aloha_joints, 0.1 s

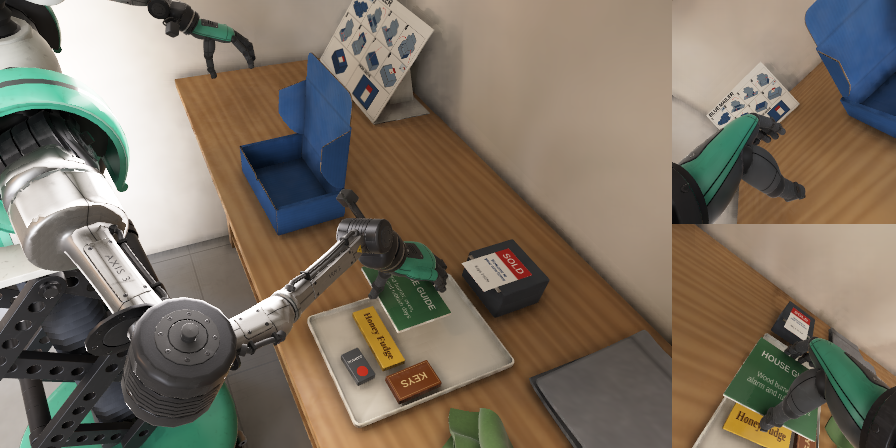R joints 25 78 -36 108 49 -46 48, 498 -383 869, 4 7 -100, 99 -16 3, 96, tips 15 -11 123, 21 104 125, 4 105 125, -13 105 122, -28 100 105. L joints 33 90 -43 111 81 -26 4, 507 361 946, 23 -7 -97, -91 33 -24, 84, tips 15 3 125, 21 -96 126, 4 -97 126, -13 -97 121, -28 -97 106. Torso joints 279. Base. Camera 54 -791 1573, 42 59 -69, 84 -54 5
[0.580, 1.565, -0.747, 1.930, 1.406, -0.446, 0.077, 0.87, 0.015, 0.003, 0.125, 0.021, -0.096, 0.126, 0.004, -0.097, 0.126, -0.013, -0.097, 0.121, -0.028, -0.097, 0.106, 0.431, 1.365, -0.635, 1.881, 0.860, -0.799, 0.840, 1.00, 0.015, -0.011, 0.123, 0.021, 0.104, 0.125, 0.004, 0.105, 0.125, -0.013, 0.105, 0.122, -0.028, 0.100, 0.105, 0.279, 0.000, 0.000, 0.000]

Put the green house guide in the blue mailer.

[0.580, 1.566, -0.747, 1.931, 1.404, -0.446, 0.079, 0.87, 0.015, 0.003, 0.125, 0.021, -0.096, 0.126, 0.004, -0.096, 0.125, -0.013, -0.097, 0.121, -0.028, -0.098, 0.106, 0.410, 1.349, -0.636, 2.029, 0.736, -0.891, 0.983, 0.90, 0.015, 0.009, 0.127, 0.021, 0.089, 0.129, 0.004, 0.102, 0.125, -0.013, 0.101, 0.123, -0.028, 0.101, 0.105, 0.279, 0.000, 0.000, 0.000]
